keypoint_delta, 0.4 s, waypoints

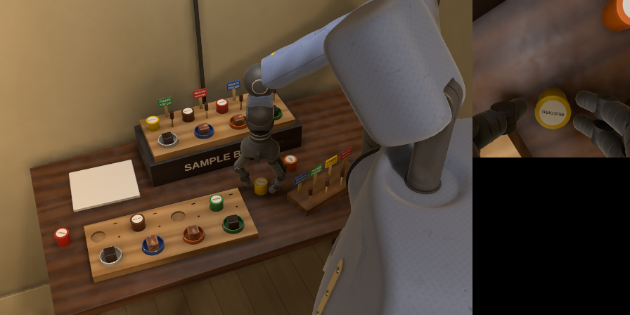R 26 1262 1306, -1 100 0, 98 1 -21, 55, tips 0 -39 177, 15 39 178, -15 39 178. Base. Camera 1298, -2 66 75, 100 4 0

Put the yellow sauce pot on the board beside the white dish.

R500500500525500495476499506t500513500i500488500m500488500 B500500500
